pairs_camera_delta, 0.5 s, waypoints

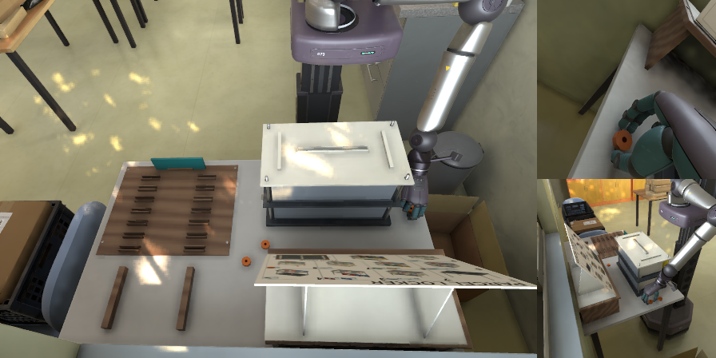R 462 96 1009, 6 57 82, -11 82 -56, 32, tips 15 23 125, 23 70 126, 6 70 125, -10 40 66, -21 39 60. Base. Camera 917, -6 -57 -82

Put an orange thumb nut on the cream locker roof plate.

position x=+0 y=+0 z=+0 grip=-24 thumb thumb_x=+0 thumb_y=+5 thumb_z=+0 index index_x=+0 index_y=-9 index_z=+0 middle middle_x=+0 middle_y=-8 middle_z=+0 ring ring_x=+0 ring_y=+0 ring_z=+0 little little_x=+0 little_y=+0 little_z=+0
